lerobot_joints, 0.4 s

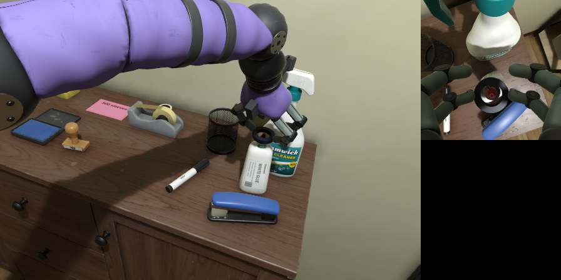R joints 49 51 27 52 -15 55 78, 664 -425 157, 42 -14 -90, -32 -95 0, 41, tips 18 -29 131, 18 28 131, -18 29 131, -18 -29 130. Torso joints 445. Camera 128 -469 518, 76 24 -61, 35 -93 7
{"j1.pos": 49.4, "j2.pos": 50.8, "j3.pos": 26.7, "j4.pos": 52.5, "j5.pos": -15.3, "j6.pos": 55.0, "j7.pos": 78.4, "grip.pos": 33, "thumb_x.pos": 18.4, "thumb_y.pos": -28.6, "thumb_z.pos": 130.6, "index_x.pos": 18.4, "index_y.pos": 28.4, "index_z.pos": 130.9, "middle_x.pos": -18.4, "middle_y.pos": 29.3, "middle_z.pos": 130.8, "ring_x.pos": -18.4, "ring_y.pos": -28.8, "ring_z.pos": 129.9, "t1.pos": 445.3}

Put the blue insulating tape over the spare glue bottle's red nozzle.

{"j1.pos": 49.6, "j2.pos": 51.1, "j3.pos": 26.3, "j4.pos": 54.7, "j5.pos": -15.3, "j6.pos": 52.4, "j7.pos": 78.4, "grip.pos": 33, "thumb_x.pos": 18.4, "thumb_y.pos": -28.6, "thumb_z.pos": 130.5, "index_x.pos": 18.4, "index_y.pos": 28.0, "index_z.pos": 130.5, "middle_x.pos": -18.4, "middle_y.pos": 23.3, "middle_z.pos": 128.8, "ring_x.pos": -18.4, "ring_y.pos": -23.1, "ring_z.pos": 128.4, "t1.pos": 445.3}
